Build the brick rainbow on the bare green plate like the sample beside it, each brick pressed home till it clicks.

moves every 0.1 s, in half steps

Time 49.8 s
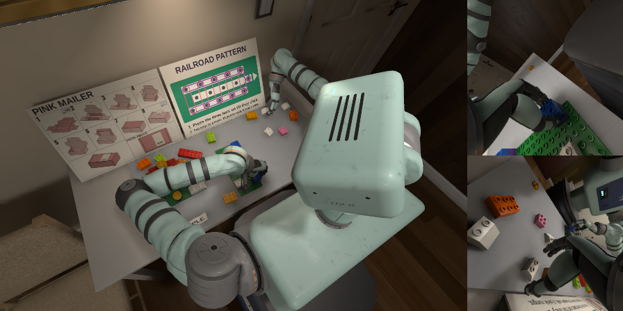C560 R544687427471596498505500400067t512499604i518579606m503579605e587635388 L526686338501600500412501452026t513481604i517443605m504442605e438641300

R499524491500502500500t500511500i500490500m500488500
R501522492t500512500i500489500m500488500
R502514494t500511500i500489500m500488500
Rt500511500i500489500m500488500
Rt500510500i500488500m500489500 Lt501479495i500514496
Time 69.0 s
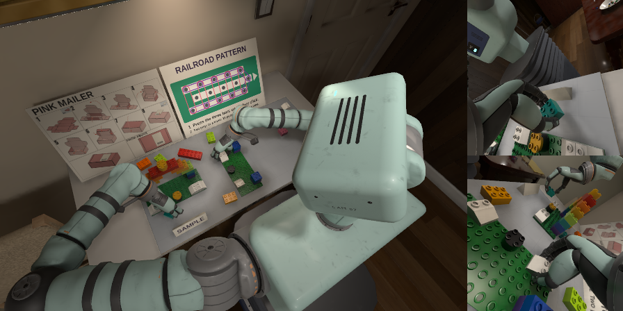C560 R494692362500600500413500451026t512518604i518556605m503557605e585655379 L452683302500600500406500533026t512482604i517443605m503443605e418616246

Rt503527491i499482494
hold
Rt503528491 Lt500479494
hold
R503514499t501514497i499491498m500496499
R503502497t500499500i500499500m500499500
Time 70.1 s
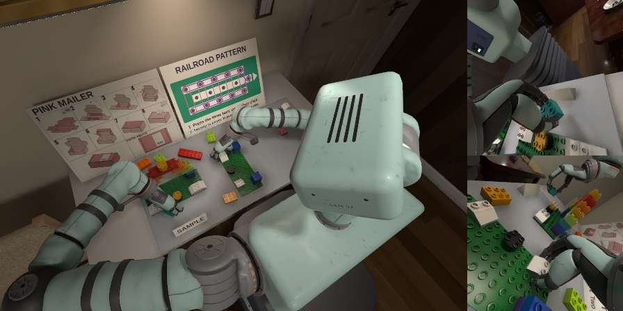C560 R494691362501600500413501451033t512514604i518560605m503560605e585655379 L453680304500600500404500530026t511482604i517443605m503443605e419615246

R503466499t500496500 L536462541500482500500
R508444501500496500500t501498500 L549468562500478500500
R518422503500492500500m501502500 L560478572500476500500t502480495
R541418505499488502500e523460524 L564486578500474500500
R568428507499486502500e550466521 L566492579500474500500
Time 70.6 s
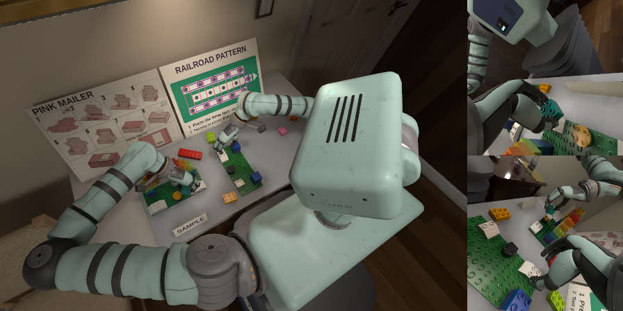C560 R500674363500600500416500445042t513512604i518566605m504566605e588646384 L467674322500600499400500508026t511482604i517443605m503443605e418618259

R591448509500484500500e572472515 L566494579502474501500
R605472512498484499500 L567494577503474499500
R611494512498484499500 L565496576503474499500
R611510512499484497500 L564498578502474501500
R608516514499484497500 L564496580502474501500e526504578
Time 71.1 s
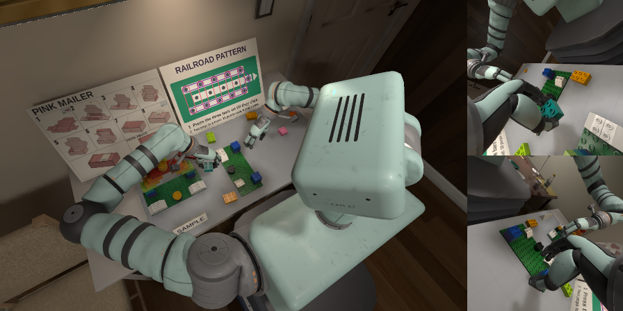C560 R528671366500600500425500434042t513512604i518566605m504566605e612641385 L484674344500600499401500484026t511482604i517443605m503443605e422624279

R608518514499486497500 L564496580503474499500
R609520512501486498500 L564496578503474499500
R609520512500484500500 L563496576502474501500
R609520512498484499500e586480456 L561498575502474501500
R609520512499484497500e578474453 L559504574502474501500
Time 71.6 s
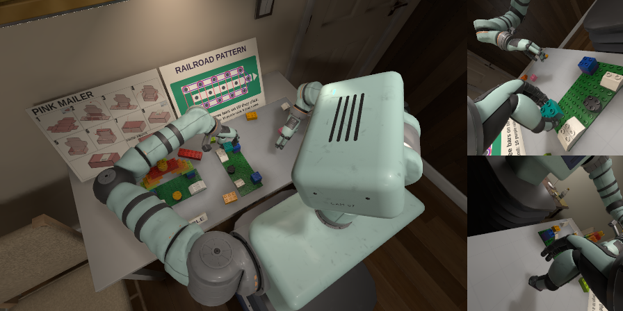C560 R557676370499600500435499424042t513512604i518566605m504566605e638636375 L501673365500600499408500461026t511482604i517443605m503443605e432624300

R609520512501484498500e570468452 L549512562503478499500
R607518511501484498500 L532524540504484500500
R603520510499486497500 L516530519502490501500
R597524509499486497500 L505524504
R579530507501488498500 L499518497502498501500
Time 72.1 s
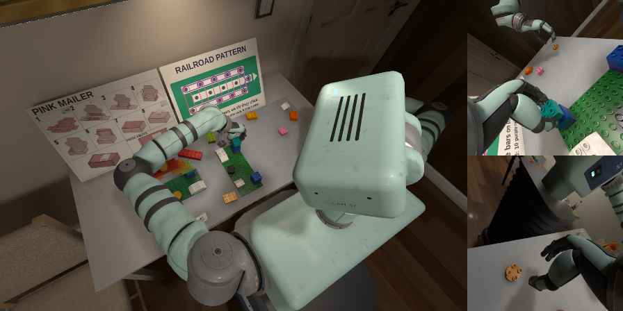C560 R584683374499600500446499416042t513512604i518566605m504566605e656626361 L507680373500600499412500452026t511482604i517443605m503443605e440627308

R551534502501490498500 L497510497
R525528501 L498506499
R509512499
hold
Lt503479494
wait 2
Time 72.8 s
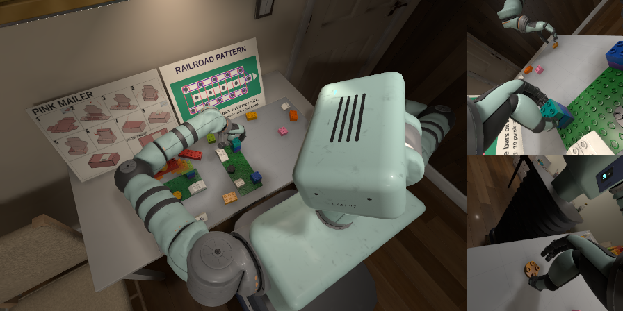C560 R589687374500600500449500414042t513512604i518566605m504566605e658626359 L507681374500600500413500451026t512482604i517443605m503443605e440628308

Lt503478494
R497496497
Lt502477493i500513496
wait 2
Ri499501500 Lt502478494
Rt500495501i499507501m500491496
Rt500487501i497515501m500477483
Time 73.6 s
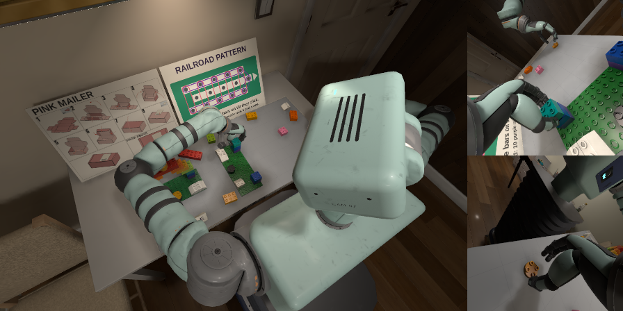C560 R589687374500600500449500414043t513511604i518568606m504565604e658626359 L507681374500600500413500451026t512482604i517443605m503443605e440628308

Rt500481500i496518499m501472467
Rt500483498i496515497m502480464
Rt500489498m501491477
hold
Rm500500495
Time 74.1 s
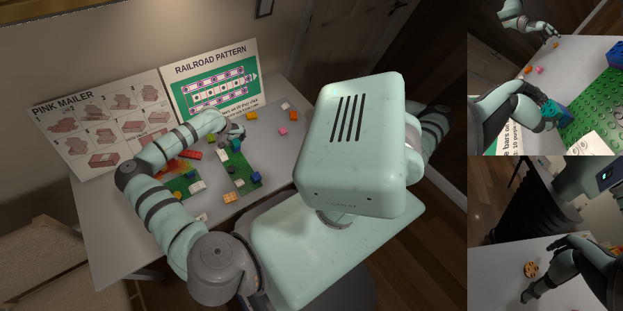C560 R589687374500600500449500414060t513490603i513588604m505536566e658626359 L507681374500600500413500451026t512482604i517443605m503443605e440628308

hold
hold
hold
R499498497i500499501 Lt502480494i500512496
R497502497t500506501i499490498
R495504496t500509500i499483490
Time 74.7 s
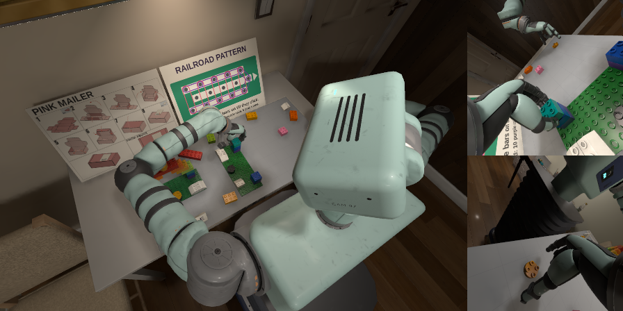C560 R589688374500600500449500414055t513492604i513582604m505537562e658626359 L507681374500600500413500451026t512482604i517444605m503443605e440628308

R495506496t500512495i500485488 Lt502478494
R497506497t500513488i501489489 L500498496t502477493i500513496
R499506497t500512487i500497495 Lt503476493i500514496
R501506498t500509492i500500499
R501506496t500501501i501496499m500500499
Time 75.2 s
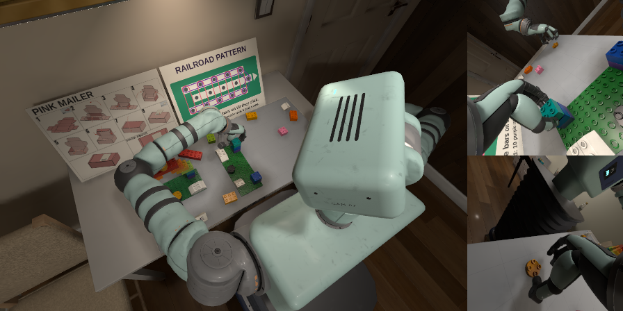C560 R588691374500600500449500414030t513510592i513569592m505537562e657629359 L507681374500600500413500451026t512482604i518443605m503443605e440628308

R500506496t500499500i500498500m501500500
R499506497t500499499i500500499m501500500 Lt502477494
R499504497t500505496i500498499m500500499
R501504498t500501498i500500499m499500500
R501506498i500499500 Lt502479494i499512496
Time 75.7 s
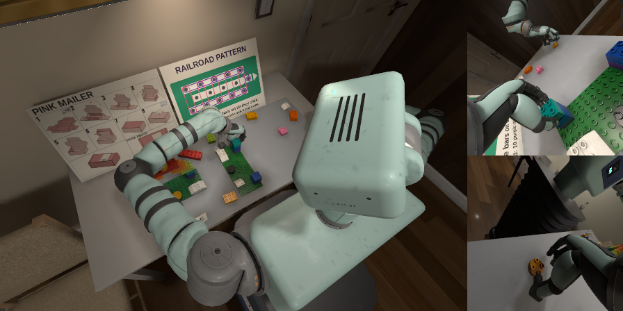C560 R588693374500600500449500414028t513511591i513566591m505537562e657630359 L507681374500600500413500451026t512482604i518443605m503443605e440628308

R499512497t500500499i500501501m500500501
R499516497 Lt502481495i499511497m500507498
R499516497
R500516496t500501500 Lt502480495i500512497
hold
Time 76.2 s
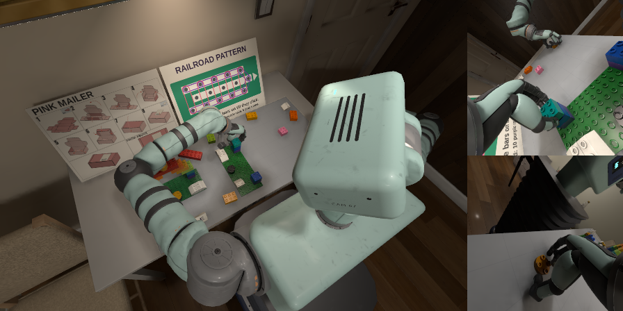C560 R588698374500600500449500414027t513512590i513567591m505537562e656634358 L507681373500600500413500452026t512482604i518443605m503443605e440628308

R501500498
hold
Lt502482495i499511497
Rt500503500i500497500
Rt501508500i501492500
Rt501512500i501488500 Lt502480495i500512497
Ri501488500 Lt502479494i500513496m501508497
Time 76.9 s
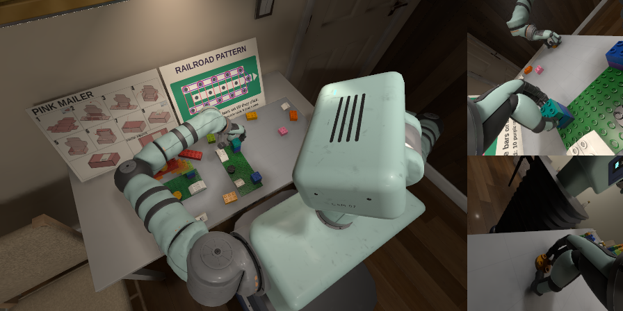C560 R588698374500600500449500414016t514519591i514560592m505537562e656634358 L507681373500600500413500452026t512482604i518443605m503443605e440628308

Rt500505500i500498500
Rt499496499i500498499m500500499
Rt500498498i501496497m500500497
Rt500501498i501493497
Ri501495498m500500497 Lt502478494
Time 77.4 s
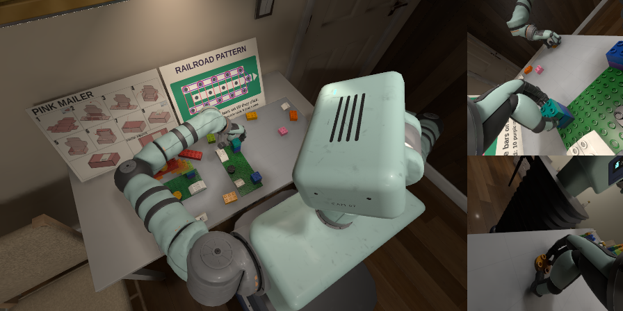C560 R588698374500600500449500414017t514518590i514557590m505537560e656634358 L507681374500600500413500451026t512482604i518443605m504443605e440628308

R499490497t501507499i501494499m500500497 L499504497
R499484497i501493499 L499508497
R499480497m500500497 L499512497t502479494
R499474497t501507498 L499516497
R498462499m500500497 L498516499
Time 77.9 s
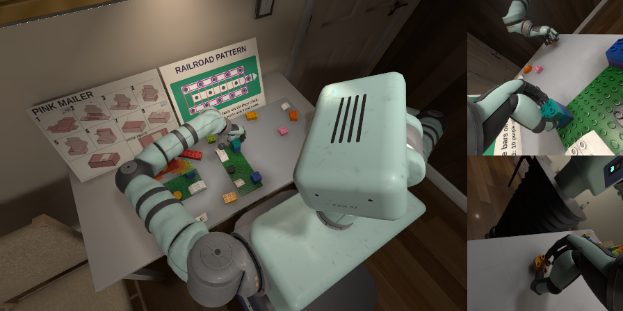C560 R588693374500600500449500414016t514519591i514557591m505537556e657631359 L507682374500600500413500451026t512482604i518444605m504444605e440629308

R498454499 L498518499t503476493
R500466500 L498516499t503474492i499513496m500508498
Rt500506497m500501498
L499512497i499514496
hold
Lt502475492i499515495
hold
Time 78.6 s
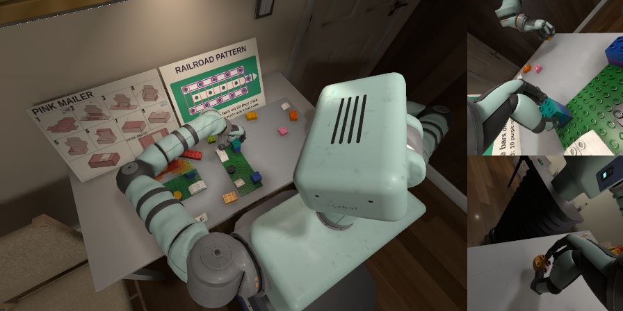C560 R588688374500600500449500414016t514519591i514558592m505538553e657627359 L507683374500600500413500451026t512482604i518444605m504444605e440630308

R489496496 L498508499t501487498i500508498m500504499
R471496491501504498500 L499500502t501500500i501500500m500501500
R446494484501508498500 L499496502t500501500i500499500m500499500
R423492477503512499500 Lt500501500i500498500m500498500
R409490469503514499500 L499496497t500501500i500497500m500497500
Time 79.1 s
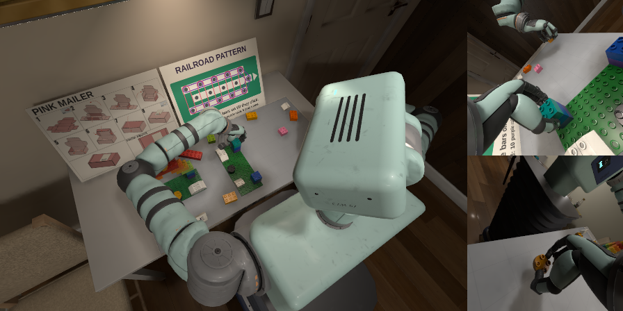C560 R578687371502600501444501417016t514519591i514558592m505538553e653632363 L507683374500600500413500452030t513485604i518443605m504443605e441630309

R400488466503516499500 Lt500502500i500497500m500497500
R397490467503518499500 L500484496t500507500i500490500m500490500
R395490466503518499500 L501466498t500509500i500487500m500487500
R395490466503516499500e412548539 L493446495t500507500
R395490466503516499500e405546534 L480428486
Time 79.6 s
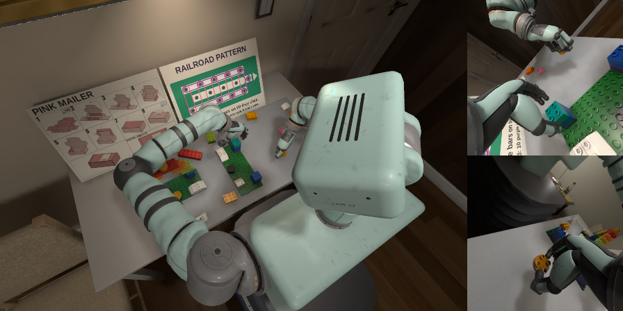C560 R550685363505600502432505427016t514519591i514558592m505538553e634644375 L507677374500600500413500451050t512493604i518430605m503430605e440625308

R393490466503518499500 L459422474t500501500
R393490466503518499500 L440426462
R393490466503516499500 L424440454
R395490466503516499500 L417450449
R397492467501518498500e391516505 L413460447
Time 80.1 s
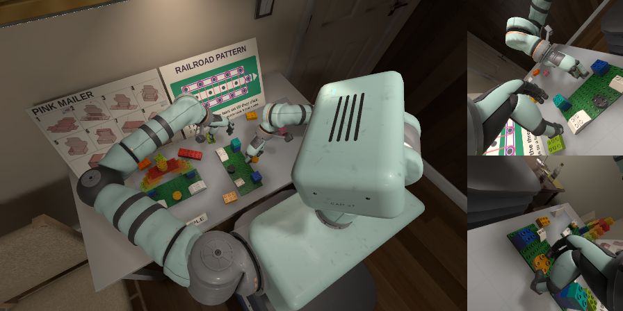C560 R524684355507600503423508437016t514519591i514558592m505538553e605650382 L492660366500600501413500451053t512494604i518428605m504428605e428615294

R399496468501518498500e392514497 L411468447
R416508474503514499500e412512490 L409470446
R443522482503510499500e444518483 L409472446
R472528489502508501500 L412472445
R491524495 L414474446
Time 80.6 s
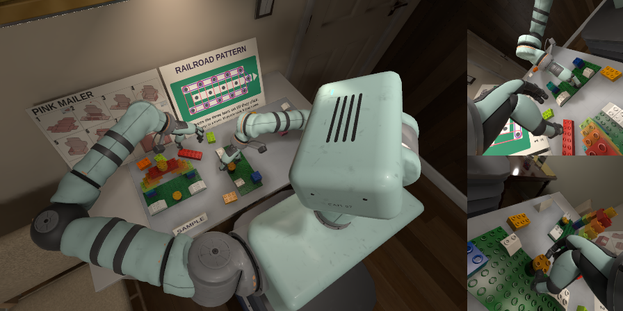C560 R502687348511599503415511448016t514519591i514558592m505538553e585654379 L465651350500600501413501451053t512494604i518428605m504428605e420610272

R502518501 L415474448
R504512501 L418474451
L428478459
R503502499 L446484468
L467490481
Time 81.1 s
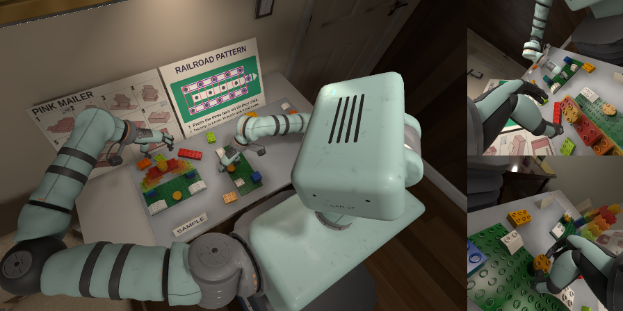C560 R502690348510599504415511448016t514519591i514558592m505538553e586656378 L445646338501600501413501451053t512494604i518428605m504428605e418606257

hold
L501498498
hold
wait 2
L503496499
L503496497
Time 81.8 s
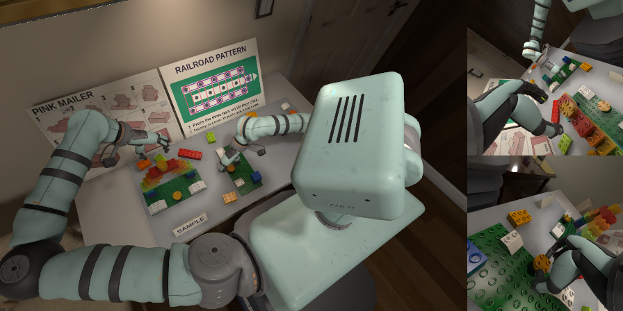C560 R502690348510599504415511448016t514519590i514558592m505538553e585656378 L443645337500600500413500451053t512494604i518428605m504428605e418606256

hold
hold
hold
R502498501
R502494501
R503494503
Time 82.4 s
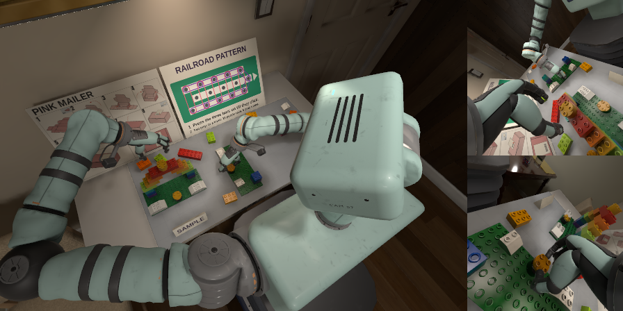C560 R502690348510599504415511448016t514519591i514558592m505538553e585656379 L443645337500600500413500451053t512494604i518428605m504428605e418606255

hold
R504500501
R504502500
R504502500
R503502499
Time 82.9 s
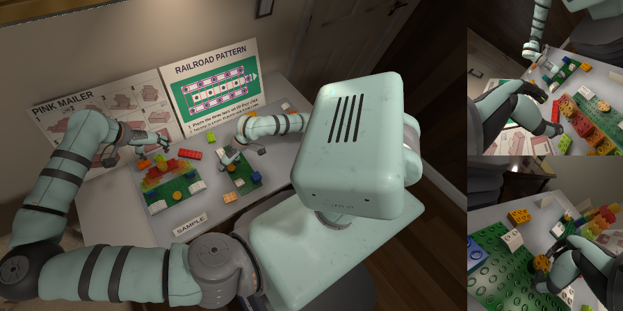C560 R502690349510599504415510448016t515519591i514558592m505538553e586656378 L443645337500600500413500451053t512494604i518428605m504428605e418606255

R503502499
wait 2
R503506499
R503510499
R503512499
R503512499
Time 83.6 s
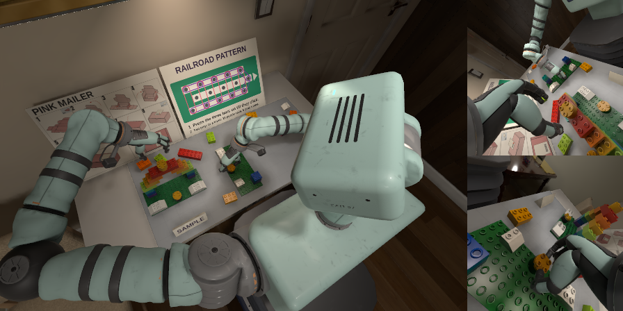C560 R502691349510599504415510448016t515519590i514558591m505538553e586656378 L443645337500600500413500451053t512494604i518428605m504428605e418606255

R502516501
R502520501
R502520501
hold
hold
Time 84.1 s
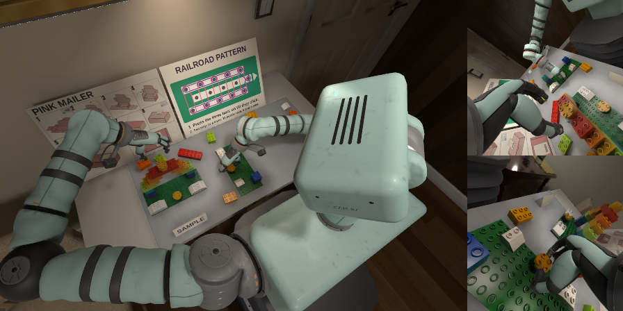C560 R502692349510599504415510448016t515519589i514558590m505538553e586657378 L444645336500600500413500451053t512494604i518428605m504428605e418606256

R501506498t500502500i501496500 L509484499500510500500t500504500i500495500m500495500e501490509
R499496497t499500500i500499500 L521472495500522500500
R499494497t500499500i500501500 L538480489500530500500
Rt500498500i500501500 L553496484500534500500
Rt500497500i500502500 L558510482500536500500
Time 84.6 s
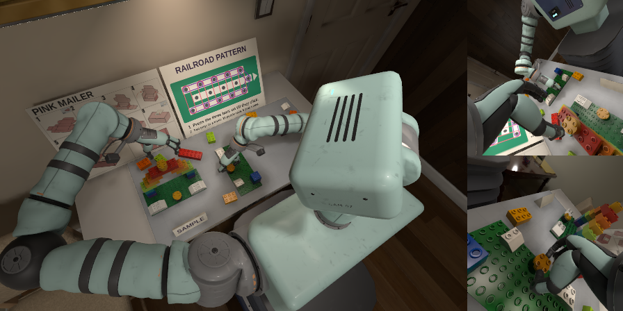C560 R501691349510599504415511448018t515518590i514559590m505538553e586656378 L451642335500600500404500470062t512498604i518424605m503423605e419605259

R505492498t499497500i499503500 L560518482500538500500
R504476500500502500500t499492501i499509500m500499503 L558524484500536500500
R500458504t498488507i498514507m500500505 L555526485498536499500
R486446525499506504500t498487509i499512509m500500505 L555528485498536499500
R472442551498512506500t499491507i500507507m500500505 L555528485500536500500
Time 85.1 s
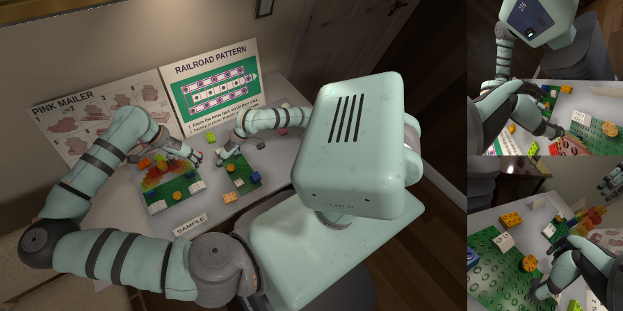C560 R499682353509600503413509451039t513505597i512574598m505537557e584651381 L467650330500600500400500509062t512498604i518423605m503423605e419610267

R461456575498514506500i500504503m500500504e479478509 L555528485501536498500
R454476587498514506500m500499504e474490501 L553526486501536498500
R452488593500514506500 L553528486500536500500
R451494595502516507500 L555528485500536500500
R452502591501516509500 L553530484500534500500
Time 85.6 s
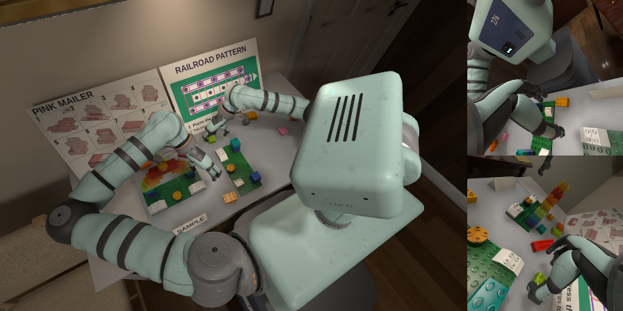C560 R487677375505600500407504462042t513502599i513576600m505536562e577646382 L480658327500600500408500539062t512498604i518423605m503423605e421616278

R456508582502514507500 L553530486500534500500
R469518559502510505500 L551532485500536500500
R483526532500508504500 L548534486500536500500
R495520513 L549536484500536500500
L548538486500536500500
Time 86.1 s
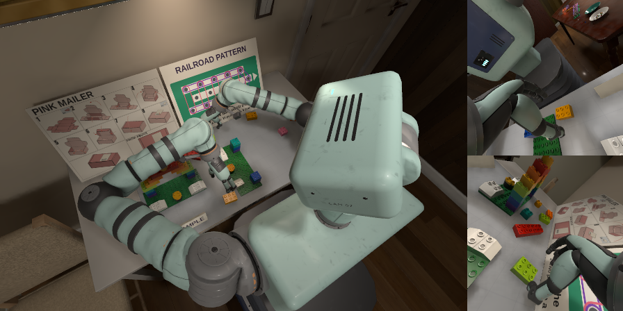C560 R479682388501600499404500470042t513502599i513576600m505536562e571646380 L495669323500600499429500570062t512498604i518423605m503423605e427625291

L544542487500536500500
R503496497502500501500 L538544489500536500500
L531548491501534498500
L527550491503534499500
R501498498 L518546492502530501500
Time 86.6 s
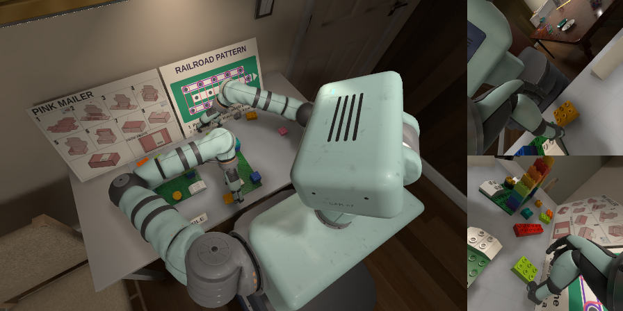C560 R479682388500600500404500470042t513502599i513576600m505536562e571647380 L503681321501600500453501588062t512498604i518423605m503423605e436634301

L510538495500522500500
L505522498500512500500
hold
hold
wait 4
R503496497
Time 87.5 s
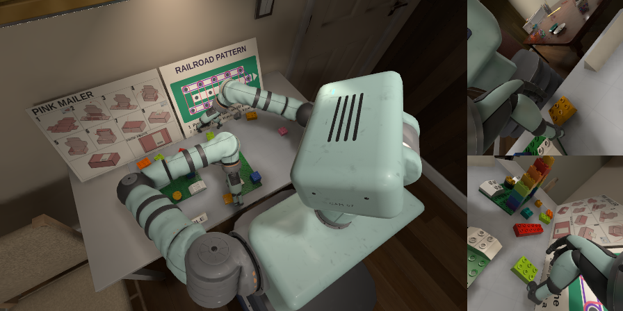C560 R479682388500600500404500470042t513502599i513576600m505536562e571647380 L504687320500600500463500593062t512498604i518423605m503423605e439638303

hold
L501498498
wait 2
Rt500498502i501502502m500500504
Rt500495504i502506504m499503518
Rt502491505i504507505m498521536
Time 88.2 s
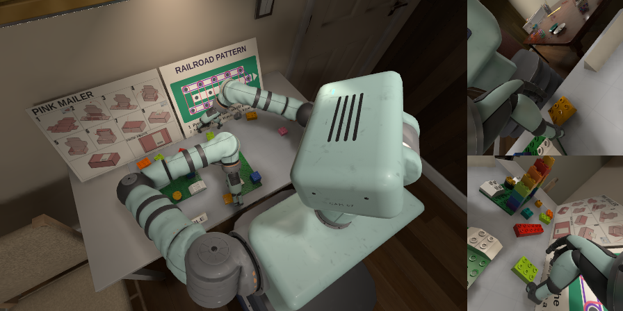C560 R480682388500600500404500470045t513500600i513579601m505536567e571647380 L504687320500600500463500593062t512498604i518423605m503423605e439638303

Rt502490503i504509503m498541538
Rt501493501m499549525
Rt498497500i502504500m500531510
Rt498498500m500518501
Rm500508499
